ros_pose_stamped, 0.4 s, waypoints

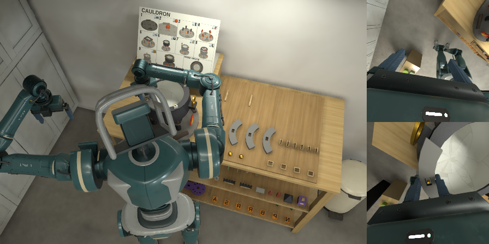R 466 9 258, -1 0 -100, 38 -92 0, 36. L 299 364 403, 0 0 -100, 0 -100 0, 110. Base. Camera -483 -111 1469, 55 -3 -84, -10 -99 -4
right_pose: {position: {x: 0.4664, y: 0.0095, z: 0.2580}, orientation: {x: -0.981, y: -0.195, z: 0.005, w: 0.001}}
right_gripper: {position: 0.0363}
left_pose: {position: {x: 0.2987, y: 0.3636, z: 0.4027}, orientation: {x: 1.000, y: 0.001, z: 0.000, w: 0.000}}
left_gripper: {position: 0.1100}
base: {forward: 0.0000, left: 0.0000, turn_left: 0.000}

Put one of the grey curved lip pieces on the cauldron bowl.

right_pose: {position: {x: 0.4664, y: 0.0095, z: 0.2520}, orientation: {x: -0.981, y: -0.195, z: -0.001, w: 0.001}}
right_gripper: {position: 0.0003}
left_pose: {position: {x: 0.2986, y: 0.3635, z: 0.4027}, orientation: {x: 1.000, y: 0.001, z: 0.000, w: 0.000}}
base: {forward: -0.0001, left: 0.0001, turn_left: 0.000}
